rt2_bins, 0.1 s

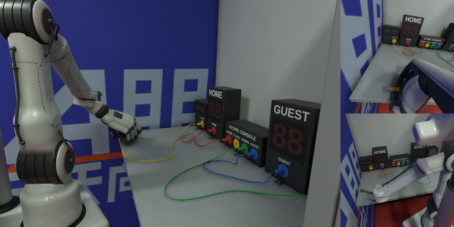R 436 301 5, 26 35 -90, 81 -59 0, 13, tips 24 42 154, 24 92 156, 9 62 105, -14 57 94, -30 56 84. Base. Camera -2 -652 363, 58 79 -22, 80 -59 0

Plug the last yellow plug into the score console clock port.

0 128 128 127 128 128 128 243 128 130 128 128 126 128 128 128 128 128 128 128 128 128 128 128 128 128
